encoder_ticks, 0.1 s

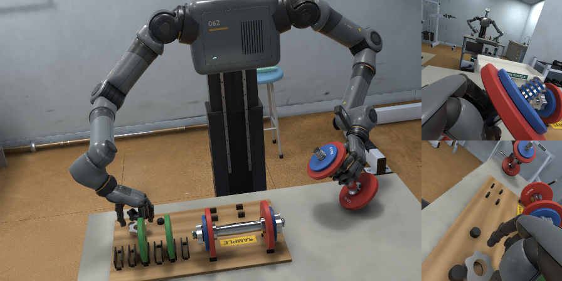R joints 8 48 -8 86 85 -83 -82, 474 -373 893, -1 0 -100, 11 99 0, 41, tips 16 7 124, 27 85 125, 6 44 74, -13 40 66. L joints -17 59 -29 115 12 -1 87, 468 206 960, 21 -77 -60, -98 -18 -11, 6, tips 15 -35 122, 24 -57 124, 6 -57 123, -14 -64 120. Torso joints 799. Base. Camera 1742 -213 1775, -89 5 -46, 11 99 -9
2135,2590,1962,3026,3013,1101,1117,41,16,7,124,27,85,125,6,44,74,-13,40,66,1850,2718,1714,3352,2189,2031,3041,6,15,-35,122,24,-57,124,6,-57,123,-14,-64,120,799,0,0,2048

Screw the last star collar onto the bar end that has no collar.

2135,2584,1956,3014,3008,1111,1106,40,16,7,124,27,85,125,6,44,74,-13,40,66,1843,2724,1720,3358,2189,2031,3042,0,21,-58,112,23,-41,117,6,-52,121,-14,-62,120,799,0,0,2048
